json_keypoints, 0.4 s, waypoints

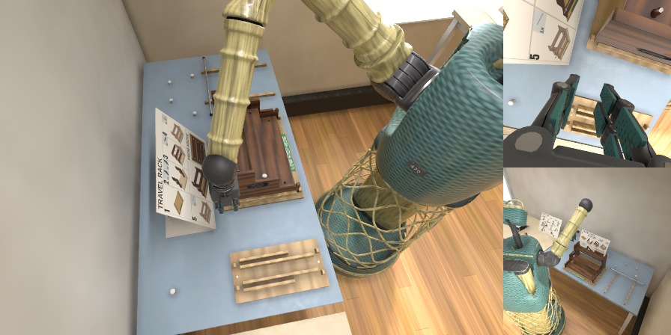R 673 -303 233, 0 0 -100, -87 48 0, 33. Base. Camera 823 10 1059, -31 -39 -87, -78 63 0
{"arm": {"points": [673.0, -302.2, 353.1, 695.9, -315.6, 233.0, 649.2, -289.7, 233.1]}, "base": [0.0, 0.0, 0.000]}

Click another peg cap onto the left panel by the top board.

{"arm": {"points": [799.9, -277.2, 274.4, 825.5, -291.2, 154.6, 776.1, -263.8, 154.1]}}
